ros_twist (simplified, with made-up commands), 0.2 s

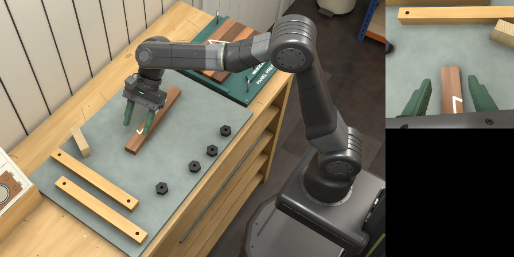R 565 297 95, -6 58 -81, 99 11 0, 53. Base. Camera -26 854 1175, 34 -48 -81, -82 -58 0

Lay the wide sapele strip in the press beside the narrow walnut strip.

twist: {linear: {x: -0.005, y: 0.066, z: -0.111}, angular: {x: 0.23, y: 0.04, z: 0.00}}
gripper: {position: 0.053}
cmd_vel: {linear: {x: 0.000, y: 0.000}, angular: {z: 0.00}}
